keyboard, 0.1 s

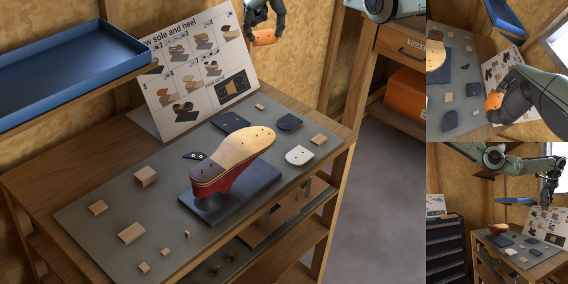R 148 722 1291, 14 99 -4, -99 14 -5, 35, tips 20 20 149, 20 93 150, 8 54 76, -13 51 67. Camera 1808, 0 66 75, 100 -1 0

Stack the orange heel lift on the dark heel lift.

> x16
